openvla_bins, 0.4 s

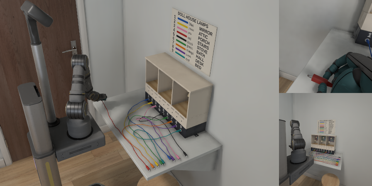R -277 53 2054, -22 43 88, 92 -21 33, 1, tips 15 29 90, 16 48 91, 5 37 57. Base. Camera 1189, 0 -84 -54

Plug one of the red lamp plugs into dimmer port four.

158 90 99 126 175 160 0 129 133 125 129 124 124 128 128 126 128 128 128
